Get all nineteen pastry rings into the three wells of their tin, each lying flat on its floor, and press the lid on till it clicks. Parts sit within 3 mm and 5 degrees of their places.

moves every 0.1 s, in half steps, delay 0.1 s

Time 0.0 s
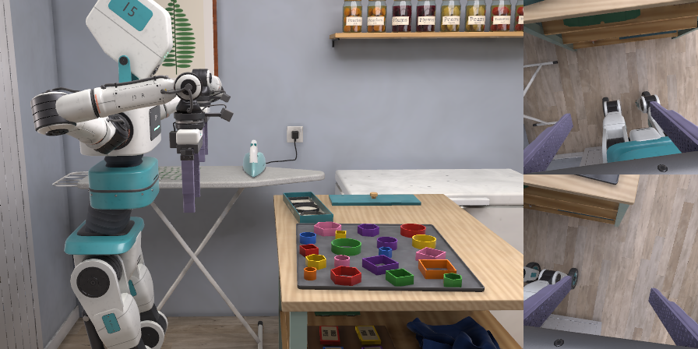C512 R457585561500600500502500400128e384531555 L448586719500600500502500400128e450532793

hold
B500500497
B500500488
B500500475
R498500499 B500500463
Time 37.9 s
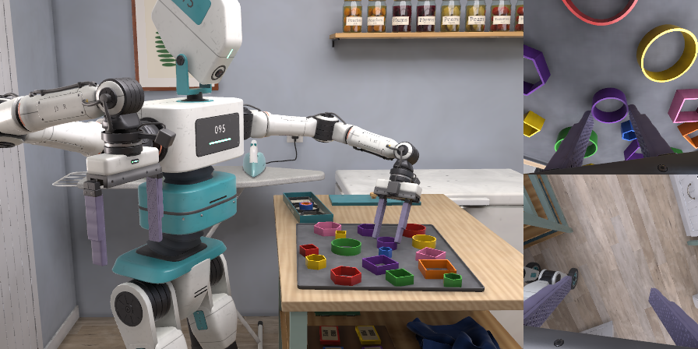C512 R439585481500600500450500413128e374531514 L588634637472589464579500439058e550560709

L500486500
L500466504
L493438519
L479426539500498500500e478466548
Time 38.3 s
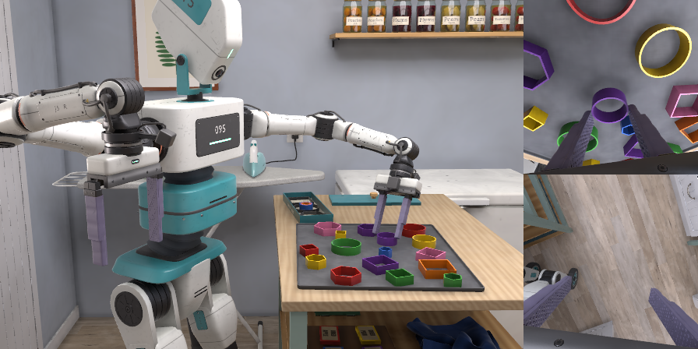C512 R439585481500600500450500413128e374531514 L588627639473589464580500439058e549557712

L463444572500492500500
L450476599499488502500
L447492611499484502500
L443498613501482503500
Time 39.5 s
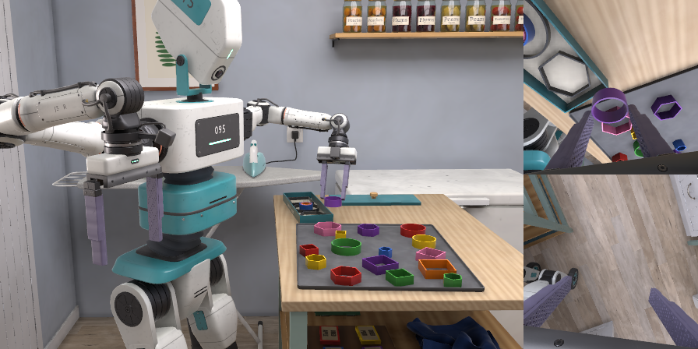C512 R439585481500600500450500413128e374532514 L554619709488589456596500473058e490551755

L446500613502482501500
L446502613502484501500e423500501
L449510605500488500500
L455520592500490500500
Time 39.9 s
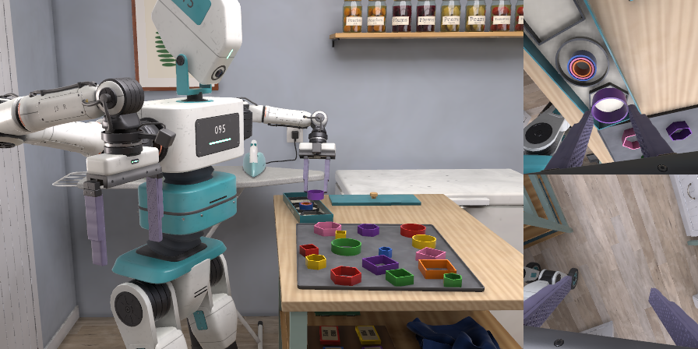C512 R439585481500600500450500413128e374531514 L543620733493589455599499485058e473551756

L470528561
L487528532
L498518511
L499506502502500501500
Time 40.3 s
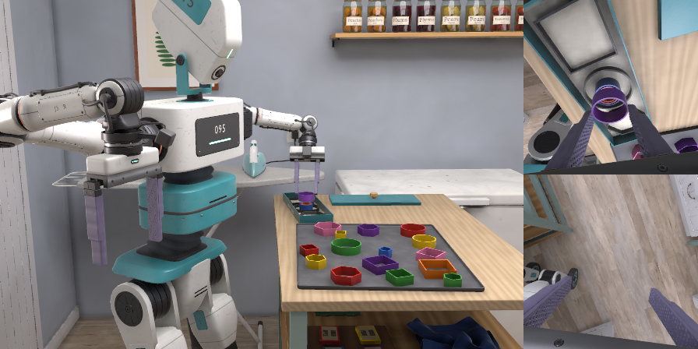C512 R439585481500600500450500413128e374531514 L538625742494589455599500487058e470551756

hold
hold
L503508499
L503516499
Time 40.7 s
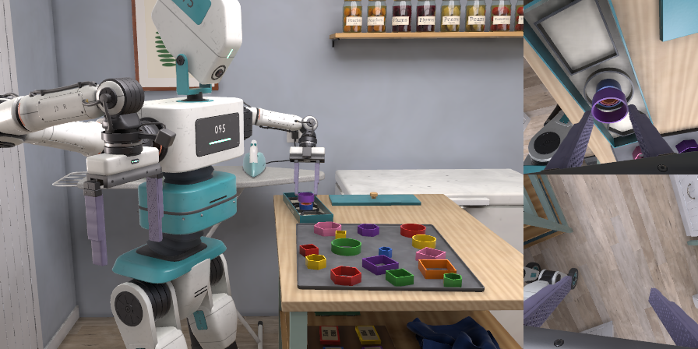C512 R439585481500600500450500413128e374531514 L538626742494589455599500487058e471551756

L502524501
L500530500
L500530500e504514500
L500528500500500500510
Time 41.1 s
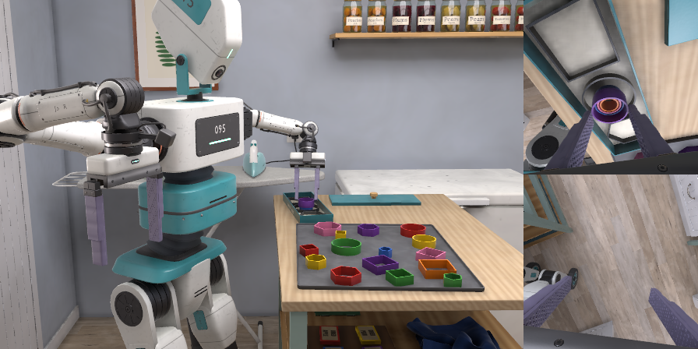C512 R439585481500600500450500413128e374532514 L538632742494589455599500487058e472553756

L500516500500500500507
hold
hold
hold
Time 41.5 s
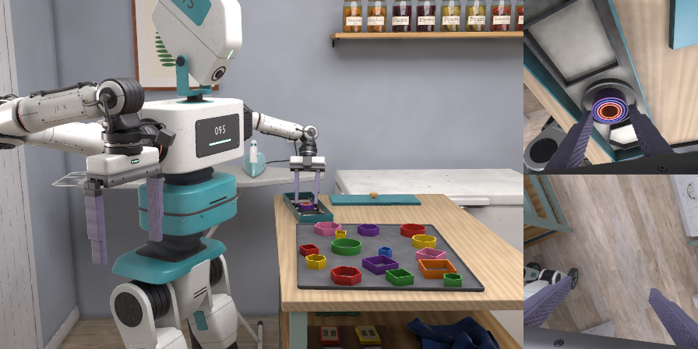C512 R439585481500600500450500413128e374532514 L538634742494589455599500487065e472554756

hold
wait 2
L500486500
L502468497
L516448479
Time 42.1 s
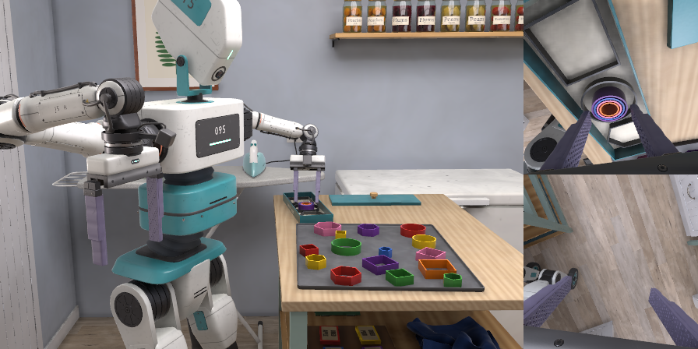C512 R439585481500600500450500413128e374532514 L539631742494589455599500487065e472553756

L534438455
L556456429500500500500e538496503
L569482411500500500513e556506503
L576494404e571506501
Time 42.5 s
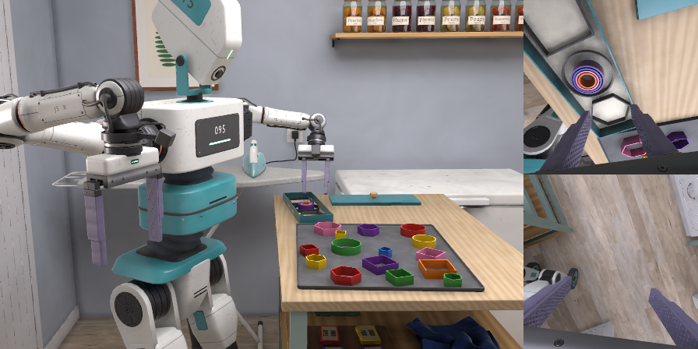C512 R439585481500600500450500414128e374531514 L550621728494589456599500487065e479551756

L577498402e579504496
L576500401e585504490
L576500401
L576500404
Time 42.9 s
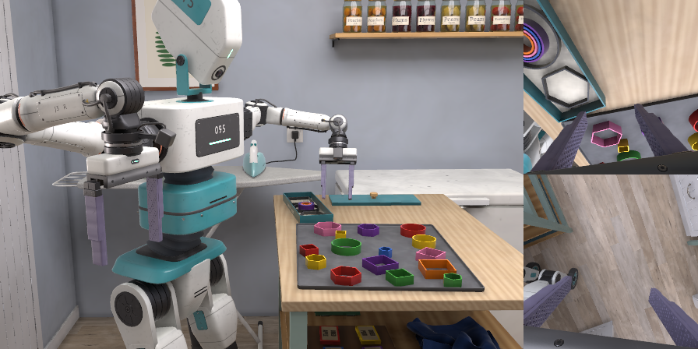C512 R439585481500600500450500413128e374531514 L566621706493589456599501487078e498552754

L576500404
L577500402
L577500402
L576500404
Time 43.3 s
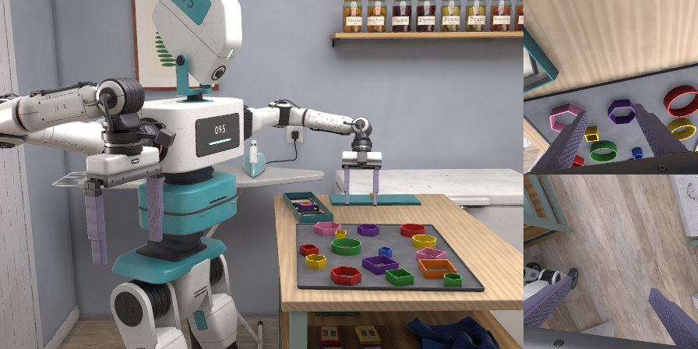C512 R439585481500600500450500413128e374531514 L583621684493589455599501487078e520552745

L576500404
L576500404
L576500404e579500422
L576500404e576496411
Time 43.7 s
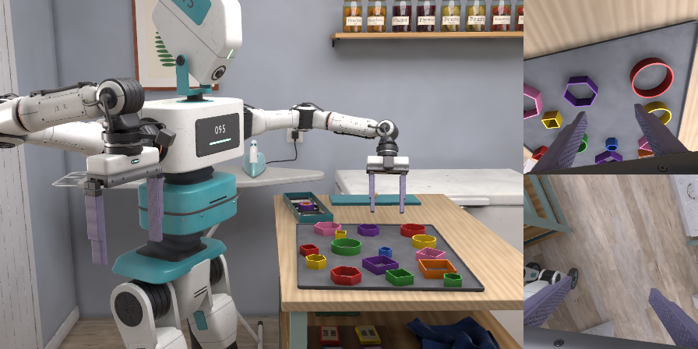C512 R439585481500600500450500413128e374531514 L600621663493589455599501487078e539553729

L576500404
L572510411
L562522423
L540530452
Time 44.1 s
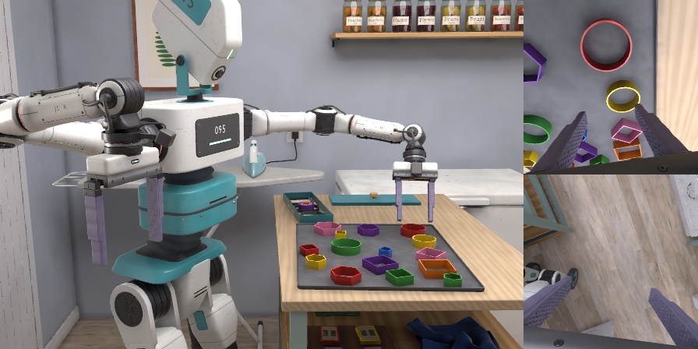C512 R439585481500600500450500413128e374531514 L616624641493589455599501487078e552555706

L519530479
L508518495
hold
hold
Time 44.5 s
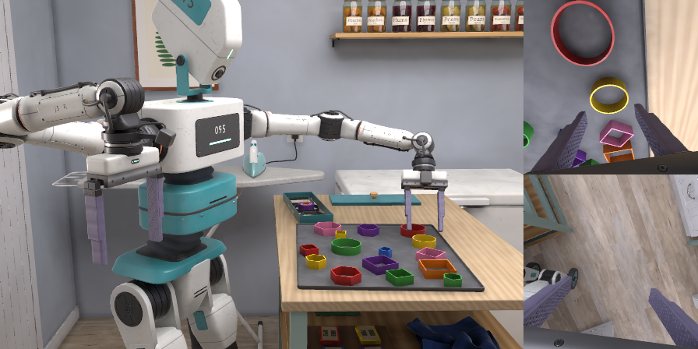C512 R439585481500600500450500413128e374531514 L617628640494589455599500487078e554557701

hold
hold
L502516501
L500530500
L500530500
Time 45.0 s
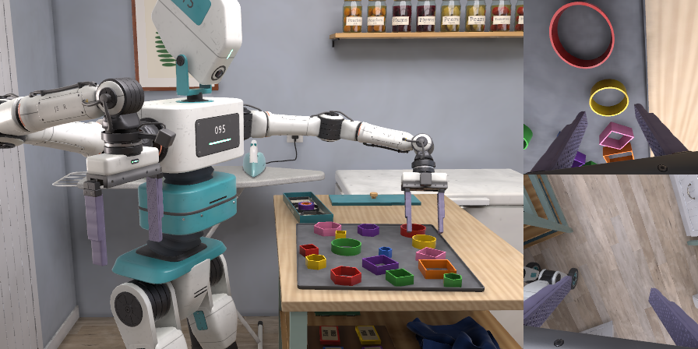C512 R439585481500600500450500413128e374532514 L617631640494589455599500487078e554559700

L502522501500500500485
L500512500
L500506500
hold
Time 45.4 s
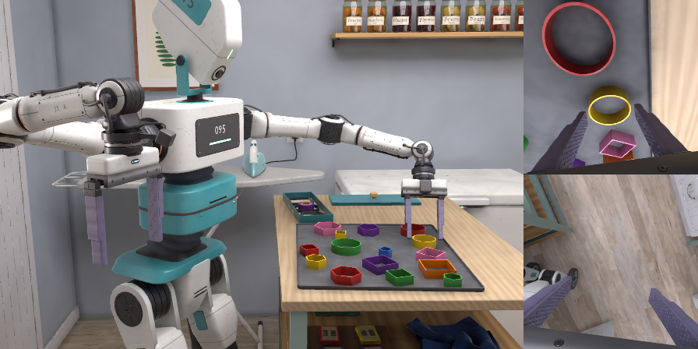C512 R439585481500600500450500413128e374531514 L617634640494589455599500487067e554560700

hold
hold
L500502500500500500495
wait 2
L499486502
L498466503
L489440514
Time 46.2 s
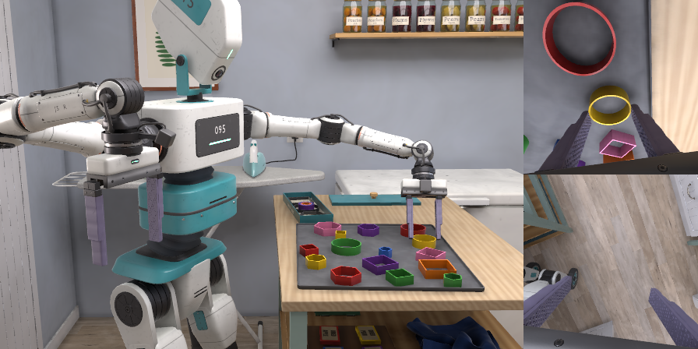C512 R439585481500600500450500413128e374532514 L617631640494589455599500487066e554559701

L475426531500504500500
L451444561500510500500
L431472584499516502500
L423492598499520502500
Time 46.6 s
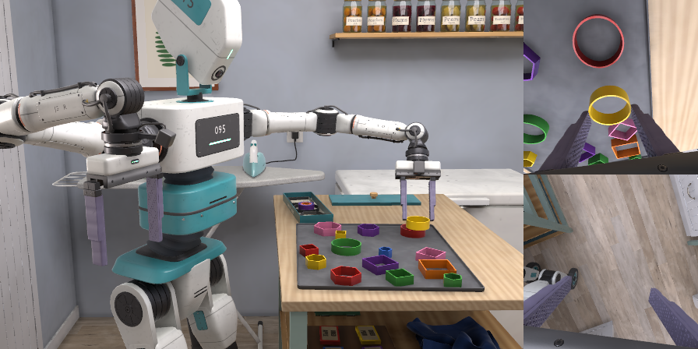C512 R439585481500600500450500413128e374532514 L607619653492589456598499481066e547554717

L419498600499524502500
L419502600499526502500
L419502600501528503500
L419502600501526503500
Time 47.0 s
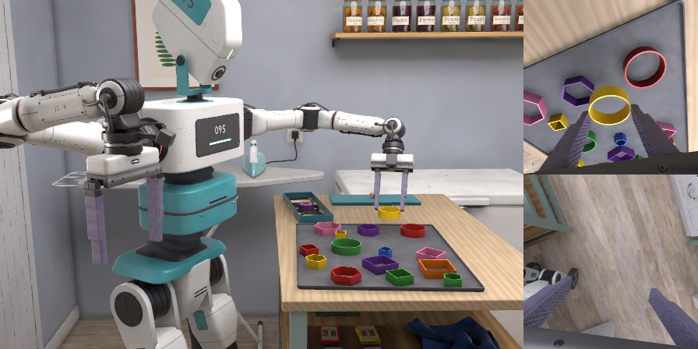C512 R439585481500600500450500413128e374532514 L592619672485589457594499465066e533553735

L419500600501526503500
L420500601499526502500
L420500601500526500500
Re500500500 L420500601502526501500e433500538
